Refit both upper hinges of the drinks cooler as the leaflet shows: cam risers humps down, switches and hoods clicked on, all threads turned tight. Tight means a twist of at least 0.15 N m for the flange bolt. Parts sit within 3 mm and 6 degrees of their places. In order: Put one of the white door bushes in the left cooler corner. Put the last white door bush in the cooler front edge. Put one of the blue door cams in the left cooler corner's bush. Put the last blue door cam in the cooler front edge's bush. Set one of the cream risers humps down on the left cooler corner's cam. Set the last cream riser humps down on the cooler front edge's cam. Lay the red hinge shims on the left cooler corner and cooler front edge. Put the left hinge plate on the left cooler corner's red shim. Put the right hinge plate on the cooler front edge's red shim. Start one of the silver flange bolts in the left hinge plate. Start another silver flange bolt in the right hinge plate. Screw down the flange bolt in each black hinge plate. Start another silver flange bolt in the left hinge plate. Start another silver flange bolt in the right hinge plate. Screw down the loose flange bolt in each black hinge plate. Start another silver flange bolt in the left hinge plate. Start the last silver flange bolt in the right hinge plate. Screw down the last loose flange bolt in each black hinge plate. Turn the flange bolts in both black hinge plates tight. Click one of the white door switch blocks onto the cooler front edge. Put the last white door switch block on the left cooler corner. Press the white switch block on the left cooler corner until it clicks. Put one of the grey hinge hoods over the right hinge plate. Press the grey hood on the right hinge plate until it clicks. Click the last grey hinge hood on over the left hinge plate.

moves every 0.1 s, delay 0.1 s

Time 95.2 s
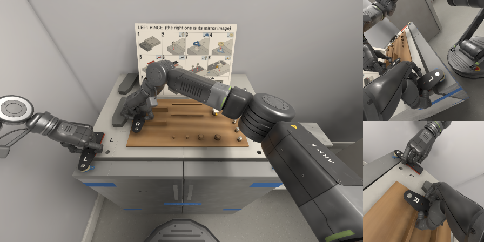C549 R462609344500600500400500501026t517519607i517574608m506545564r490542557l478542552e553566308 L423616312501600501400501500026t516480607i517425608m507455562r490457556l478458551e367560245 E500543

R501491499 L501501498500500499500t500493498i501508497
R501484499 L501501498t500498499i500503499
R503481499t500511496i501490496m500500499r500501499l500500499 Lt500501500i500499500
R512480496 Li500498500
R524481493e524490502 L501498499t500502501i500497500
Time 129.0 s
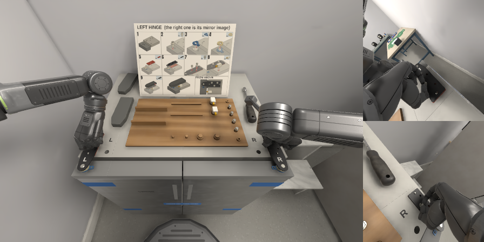C549 R583614319505600501594495533000t516535606i519555608m507545563r490542556l478542551e625552275 L426614320498600495529505596000t517465606i519445608m507455563r490457556l478458551e391547289 E500543

Rt502504498i501494496r500501500 Lt500495498i501506497
R498500499t500501500i500499500r500501500 L499499499t500499500i500501500
R498499499500491500500t500499500i500501500r500499500 L499498499500491500500t500501500i500499500
R499499500500469501500t500498500i500502500r500499500 L499498500501469500500t500502500i500498500e492503493
R499499500500450501500t500497501i500502500 L500499500501450499500t501503500i500497500
R500498499501441500500t500496501i500503500 L500499500500441499500t500503500i499497500e478504477
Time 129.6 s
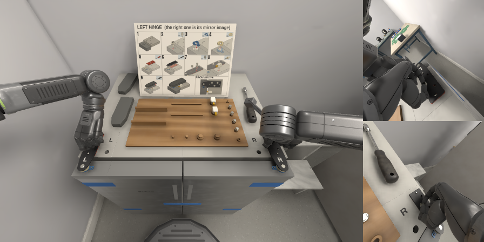C549 R583615319503600501583496556002t516534606i519557608m507545563r490542556l478542551e630551266 L426614320499600495502505600003t517466606i519443608m507455563r490457556l478458551e388548285 E500543

R499498499501440500500t500496500i499504500 L500499500500441500500i499496500m500500501r500500501l500500501
R499498500501443501500t500499499 L500498501500444500500i499496500m500501505r500503503l500502504
R499499500500445501500t500501500i499504500m500499502r500500502l500499501 L500499501500447500500m500502507r500502506l500501503e474502464
R500499500501451501500t501501500m500499506r500500504l500498504 L499499501500452499500m500502508r500501504l500501504
R500498501501457501500i500501499r500499503l501497504 L499499500500458499500m499500506r500500503
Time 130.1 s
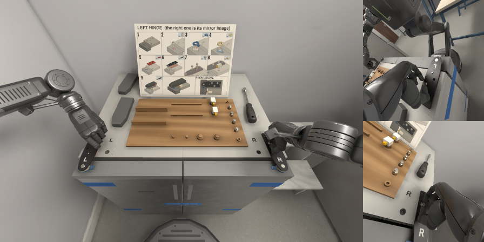C549 R583615320501600502500498600007t516531606i518562609m507544564r490541557l478541551e639553239 L426615321503600497419504558007t517469606i518438608m507456568r490459560l478459554e376549270 E500543

R499498501501462501500t501500500m500500506r500499506l501499505 L499499500501462499500m499500504r500500502l501502504
R499498501501463501500m499500506 L499499500501463500500r500500502e484500466
R500499501501463501500r500500504l500500503 L499499500500463500500r500500502l501501503
R500498501501463501500r500500502 L500499500500464500500m500500501r500500502
R499499500500461501500m500500502r500500502l500500502 L499500499500462500500r500500502
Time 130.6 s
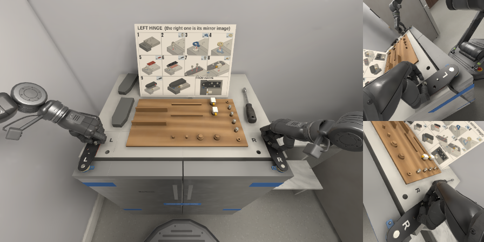C549 R582615320498600503444497583007t517531606i518563608m506544572r490540564l479540557e640553236 L425614321504600500400504502007t517469606i518437608m506457573r490459563l479461558e370550257 E500543

R499499500500458500500e497495525 L499500499500459500500r500500502l500500501
R498499500500456501500 L499500499500457500500
R498498500501457501500 L499499500500458500500
R498500499500460501500 L499499499500461500500
R498500499500463500500 L500499499500463500500
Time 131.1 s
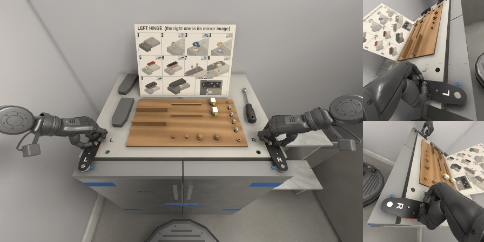C549 R582615321496600501402496519006t517531606i518563608m506543574r490540566l478540559e637552251 L425615321503600502427504432007t517469606i518437608m506457574r490459566l479461560e365552239 E500543

R499499500500463500500e488497533 L500499499500463500500
R499500500500464500500 L499500500500463500500
R499500500500464500500 L499500500500463500500
R499501499500462500500t500504500i500496500e483498532 L499500500500461500500t500497501i500504500
R500501499500456500500t500505500i500495500 L499500500501456501500t500496501i501506500
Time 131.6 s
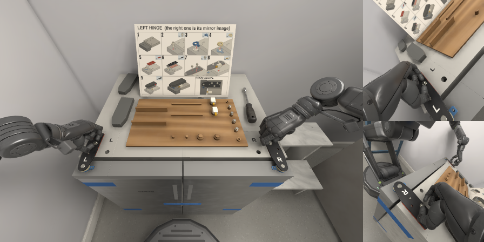C549 R581615320496600498410495457006t517532606i518563608m506543574r490540566l478540559e630551268 L425615321501600503482504402007t517469606i518437608m506457574r490459566l478461560e365553240 E500543

R500500499500451499500 L499500499501450501500t500496500
R499501498500445499500t500498500i501495500e474497535 L500500499501445500500t500497500i501506500
R498500498500442500500i501495500 L500500499500441500500i500500499
R499500497500440500500i501495500e476494527 L500500498499439501500t501500499i500503498
R500500498500444499500i500495500 L501500498499443501500t502498498i501504497m500500498r500500498l500499498
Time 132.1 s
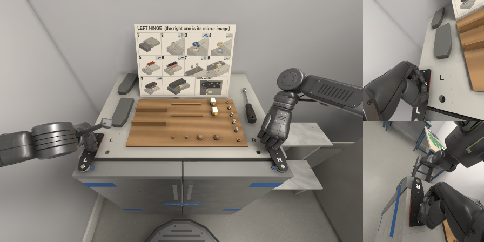C549 R581615320498600496469495405002t517533606i519556608m506544574r490540566l478540559e620550282 L424615320498600504558504419001t516465607i519443609m506457574r490459566l478461560e371552260 E500543

R500499499500469499500t500503499i500498499m500500499 L501500499499469501500m500500497r500500497l501500497
R500500500500502500500t500504498i500497497m500500497r500500498l501500498 L500499499499501501500t501497498i501504498
R500500500501534500500t501505498i501496497r500500497e510503490 L499499500499533500500i500505499m500500497r500500497l500500498
R501500500501553500500m500500497l500500497 L500500500500552500500t500496498i500505498m500500497l500499498
R501500500500561500500m500500497r500501498e524504473 L500500500500561500500t500495498i501505498r500500497
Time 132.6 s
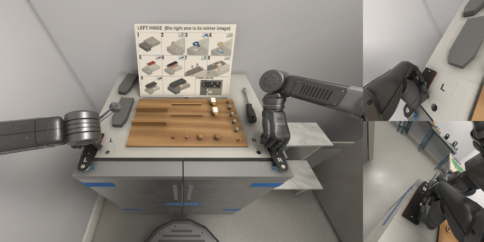C549 R581615319500600496488496401000t517534605i519555608m506544572r490540563l479540557e619550282 L424615320497600503573504432000t518465606i519445608m506457570r490459562l479461556e373553264 E500543

R501501501500562500500t501503499i501495498r500501498 L500500500500561500500t500494498i501506497m500500497r500499498l500499498
R501501500500557500500t501504498i501494497m500500498r500501498l500501498 L501500500500556500500t500493498i501507497r500499498l500499498
R502501499500549500500e524500463 L501500499500548499500t500493497i501508496m500499498r499499498
R502501499500543501500t501505498i501493497m500500498r499500498 L501501499500543499500
R502501498500541501500 L501501499500540499500t500492496i502510494m500499498r500499498l500500498
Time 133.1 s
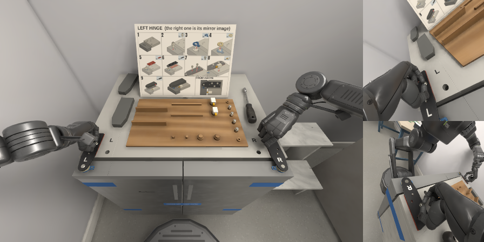C549 R581615321497600498413496451000t517535606i519555608m506544569r490541561l478540555e630551267 L424615321500600504488504401000t518464606i519444608m506456566r490458559l478459554e365553239 E500543

R502501498500540500500t502507497i502492495m500500497r500501498l500500498 L501501499500538499500
R501501498500538500500 L501501499500537499500m500499497r500499498l500499498
R501501497500538500500t502508496i501491494m500501497r500501498l501501498 L501501499500537499500
R501501497500538501500 L500501499500537499500
R501501497500539501500i502490494m500501498r500501498l500501499 L501500499500538499500
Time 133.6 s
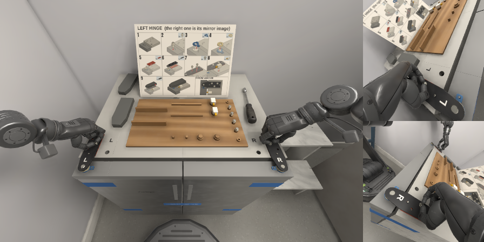C549 R582615321496600500401496515000t516535606i519555608m506544565r490542558l478541552e637552250 L425615321503600503430504429000t518464606i519444608m506455563r490457557l478458551e365553240 E500543

R501501497500540500500 L501500499500539499500
R501501496500539500500 L501500498500539499500e506496529
R500502496500538500500 L501500498500537499500
R500501496500537501500 L501500498500536500500
R499501496500537501500 L501500498499537500500
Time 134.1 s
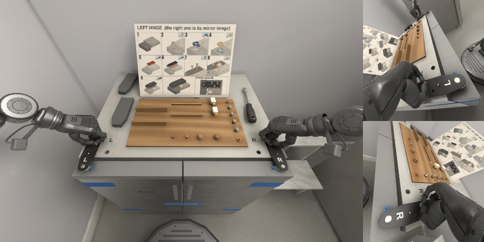C549 R582615321498600502426497568000t516535605i522555608m506545563r490543557l478542552e639553238 L425615321504600501402505480000t517464606i519444608m506455563r490457557l478458551e368552251 E500543

R499501496500537500500 L500500498499537500500
R499501496500537500500t503508496m500500499r499500499l500500499 L500500498499537500500
R498501496501538500500 L500500498500537500500
R498501496501541500500e497496519 L500500498500540500500e519498535
R498501496501545501500e494497531 L500500498500544500500
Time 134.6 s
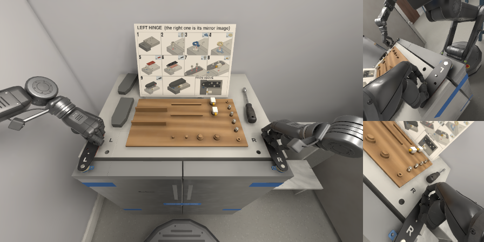C549 R583615321500600503481497598000t517535605i522555608m506545563r490543556l478542551e639553237 L426615321504600498410505543000t517464606i519444608m506455563r490457557l478458551e374553267 E500543

R498501496500549501500 L500500497500549500500e525493536
R497501496500555500500 L500500497500554500500
R497501496500561500500t504508497e474498571 L499500497500560500500e527494531
R497501497500565500500e466499572 L499500498500563500500
R497501497500557499500 L499500498500556500500e519490518
